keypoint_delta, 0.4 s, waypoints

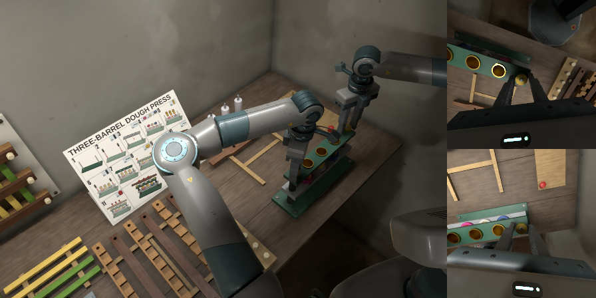R 369 815 802, 0 100 0, 92 0 40, 39. L 168 815 620, -1 100 0, -36 0 -93, 39. Base. Camera 997, -5 75 66, 100 6 0

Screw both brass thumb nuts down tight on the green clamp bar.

R500500500544500465453501535 L499500500558500508444499492 B500500500
